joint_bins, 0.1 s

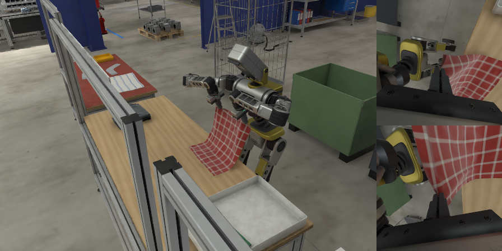R joints 91 47 -69 133 -51 104 8, 214 -147 1070, -38 2 -92, 92 -5 -38, 3. L joints 109 39 -88 127 -47 93 -3, 224 109 1074, -39 2 -92, 92 -5 -39, 2. Torso joints 416. Base. Camera 1315 1222 1977, -45 -73 -51, -83 55 -6

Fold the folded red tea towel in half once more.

126 131 129 128 129 130 124 10 129 125 129 128 129 126 131 10 128 128 128 128
